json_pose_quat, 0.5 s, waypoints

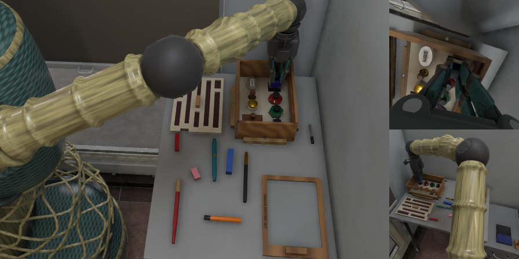R 810 177 81, 0 0 -100, 100 -6 0, 16. Camera 592 -820 1074, -2 62 -78, 100 1 -1
{"arm": {"position": [0.810, 0.177, 0.081], "rotation": [0.001, -0.727, -0.687, 0.000], "gripper": 0.016}}

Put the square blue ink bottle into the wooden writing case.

{"arm": {"position": [0.810, 0.177, 0.078], "rotation": [0.001, -0.727, -0.687, 0.001], "gripper": 0.000}}
